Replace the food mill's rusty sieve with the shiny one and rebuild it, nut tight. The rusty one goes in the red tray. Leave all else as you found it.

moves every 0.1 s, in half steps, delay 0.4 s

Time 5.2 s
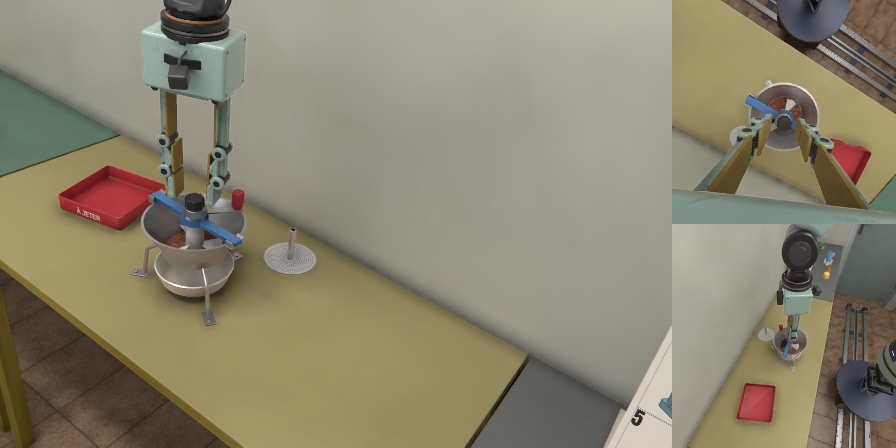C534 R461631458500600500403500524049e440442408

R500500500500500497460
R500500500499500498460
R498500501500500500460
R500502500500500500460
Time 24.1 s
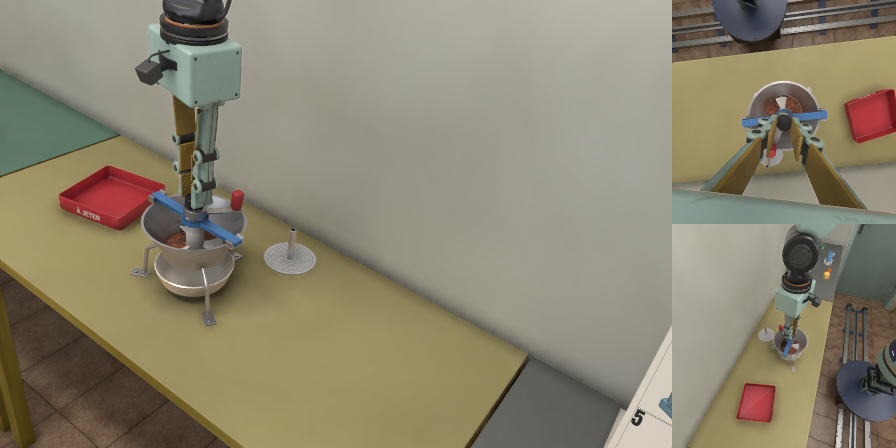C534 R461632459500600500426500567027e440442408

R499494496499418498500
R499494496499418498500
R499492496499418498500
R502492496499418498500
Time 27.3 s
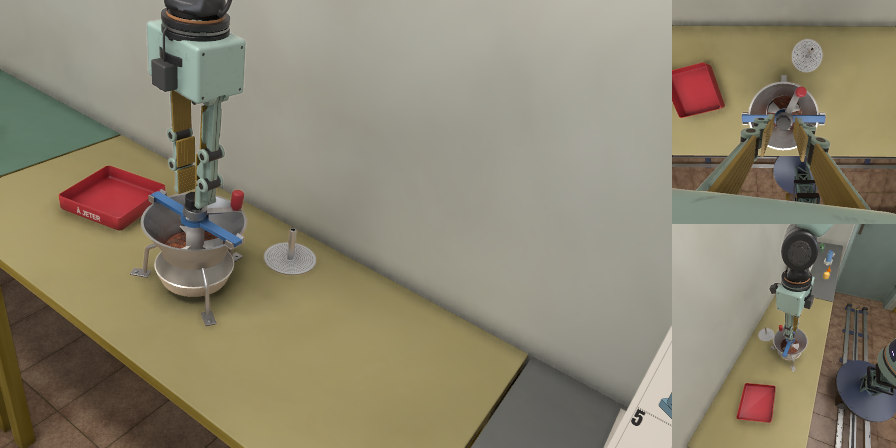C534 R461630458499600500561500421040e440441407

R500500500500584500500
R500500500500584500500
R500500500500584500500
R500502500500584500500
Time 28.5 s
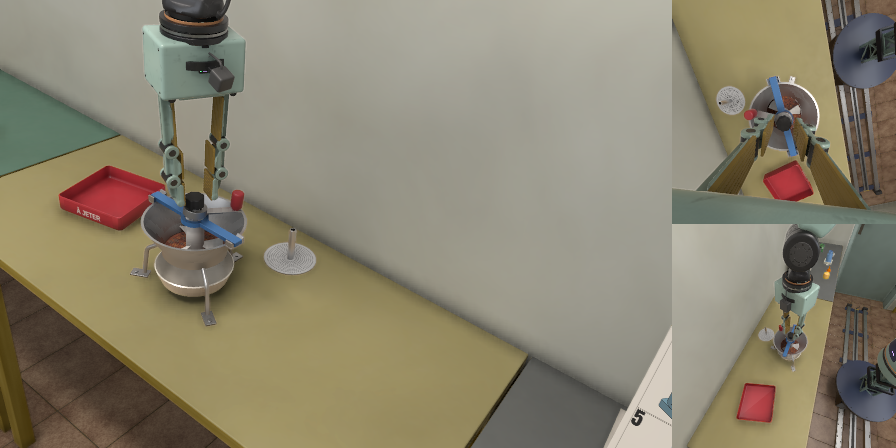C534 R461631459500600501407500462040e440442408

R500502500500584500500
R500500500500584500500
R501502502500584500500
R500500500500584500500
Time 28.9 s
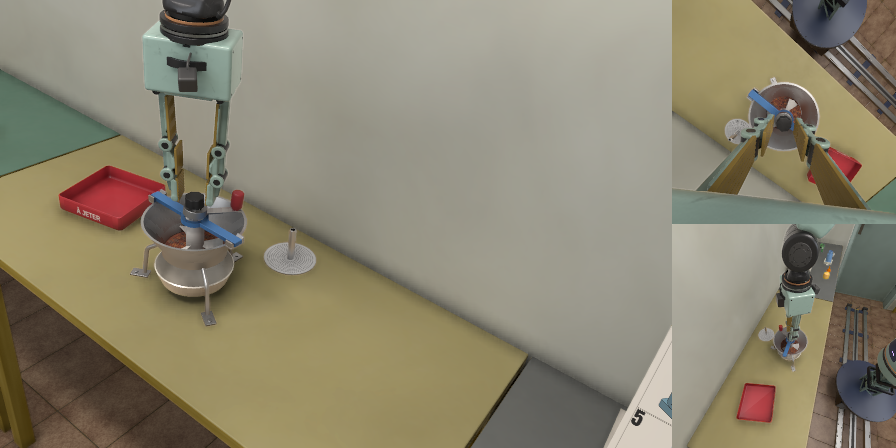C534 R461631458500600500403500522040e440442408

R500502500500584500500
R500500500500584500500
R500500500500586500500
R500500500500586500500
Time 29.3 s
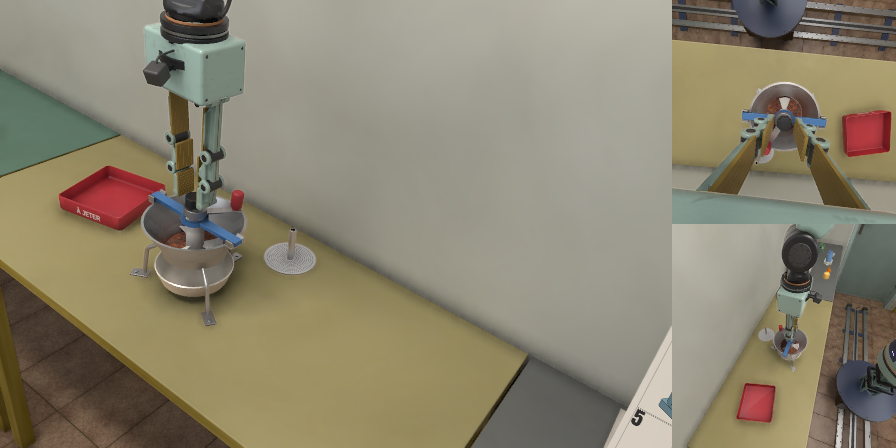C534 R461631459500600500433500575040e440442408

R500502500500584500500
R500502500500584500500
R500502500500584500500
R500500500500578500500
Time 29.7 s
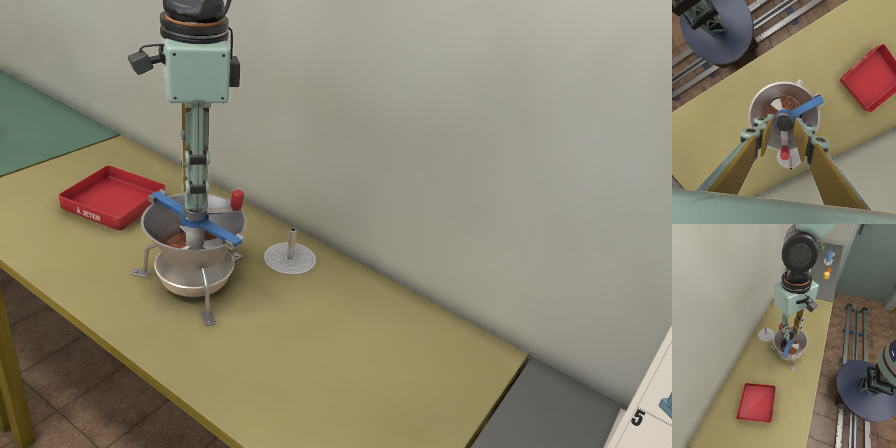C534 R461631459500600500489500599040e440442408

R500500500500550500500
hold
R499500498500502500500
R499500498500500500460
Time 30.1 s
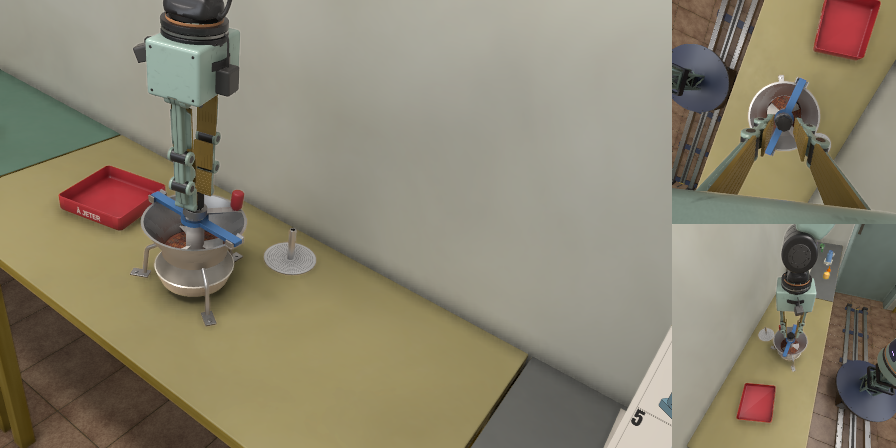C534 R461632459500600500547500588040e440442408

R500500500
hold
hold
hold
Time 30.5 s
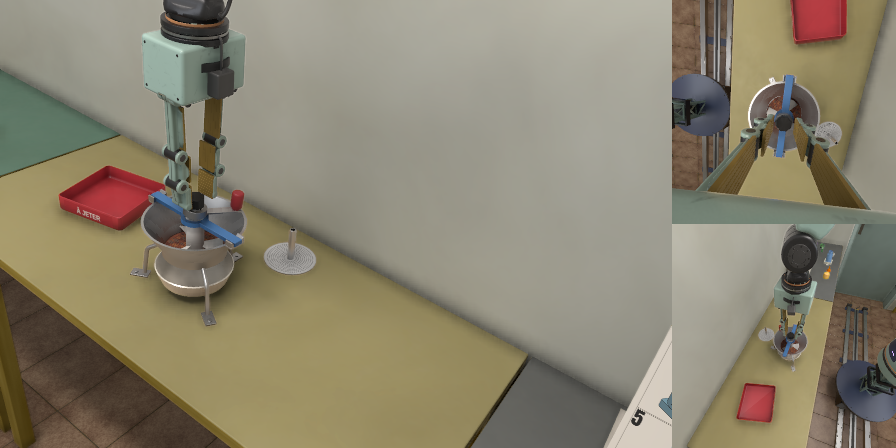C534 R461631458500600500560500580040e440442408

hold
R499500498500494500500
R499500498500466500500
R499500498500434500500
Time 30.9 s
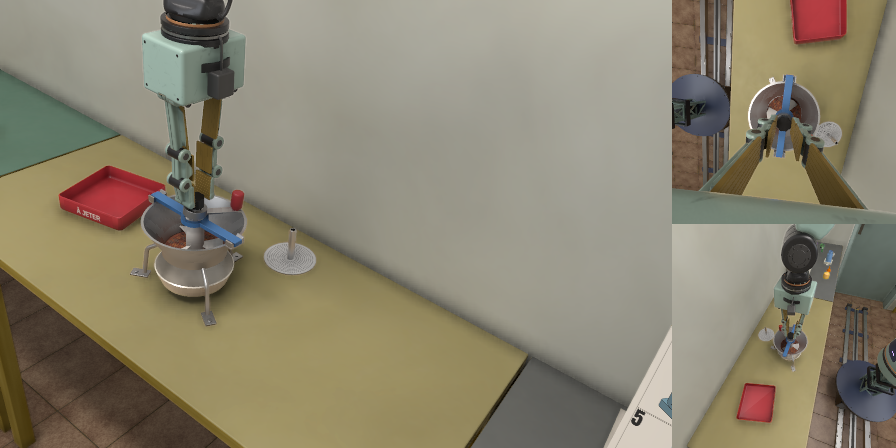C534 R461632459500600500560500580027e440442408

R499498498500416500500
R499498498500414500500
R499498498500414500500
R499498498500414500500
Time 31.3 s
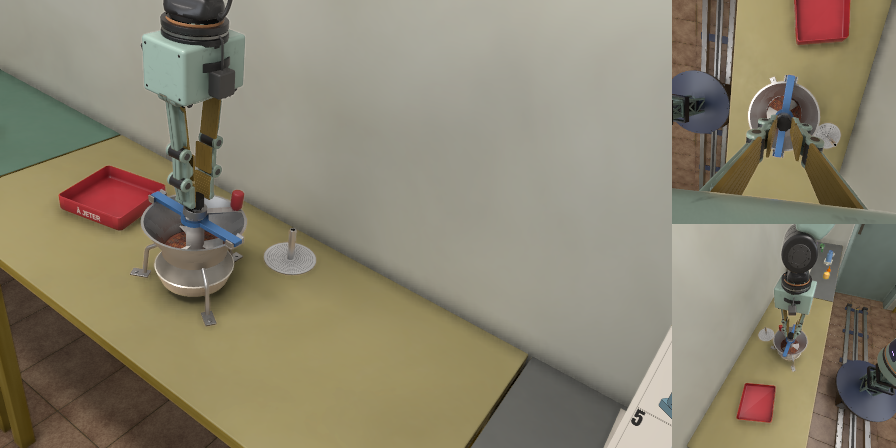C534 R461632459500600500547500588027e440442408

R499498498500414500500
R499498498500414500500
R499496498500414500500
R499496498500414500500
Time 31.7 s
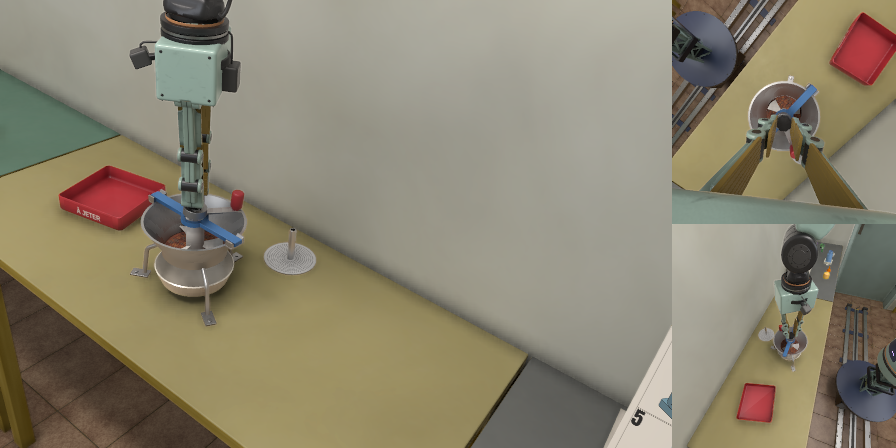C534 R461631459500600500488500599027e440442408

R500496497500414500500
R500496497500414500500
R500496497500416500500
R500496497500414500500
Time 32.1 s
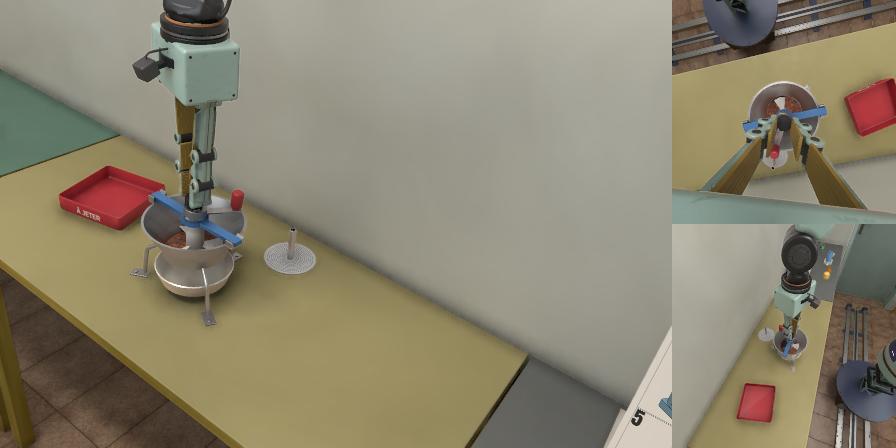C534 R461631459500600500433500574027e440442408

R500496497500414500500
R500494497500414500500
R500494497500414500500
R500494497500414500500
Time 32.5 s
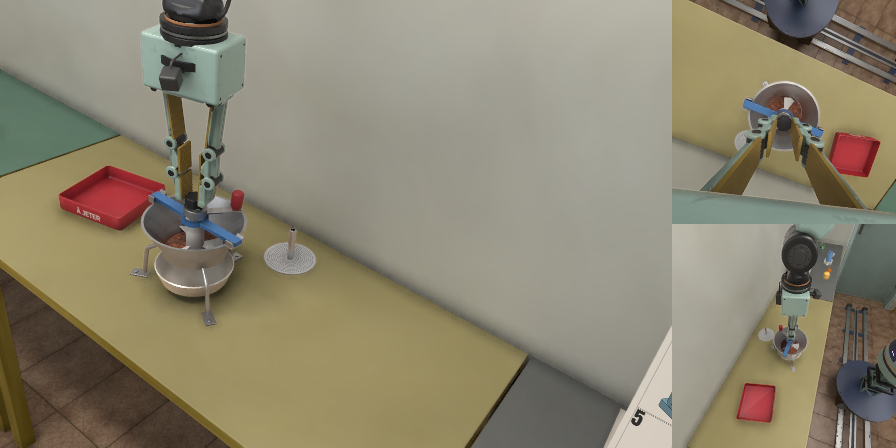C534 R461631459500600500403500523027e440442408

R500494497500414500500
R502494496500414500500
R502494496500416500500
R502492496500416500500
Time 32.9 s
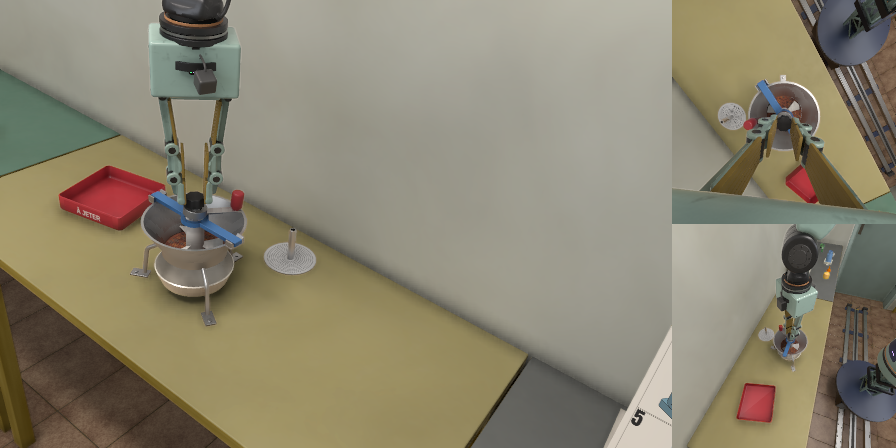C534 R461631459500600500407500462027e440442408

R502492499500414500500
R502492499500414500500
R503492498500414500500
R503492498500414500500
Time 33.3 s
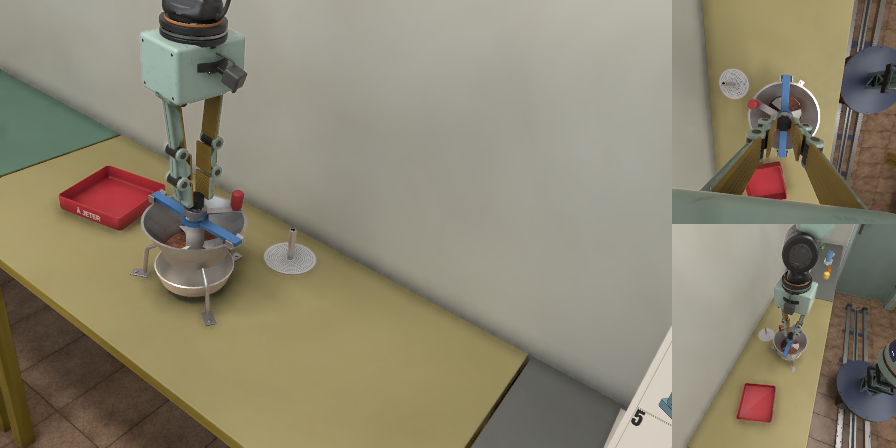C534 R461631459500600501445501416027e440442408

R502492499500414500500
R502490499500414500500
R502490499500414500500
R502490499500414500500
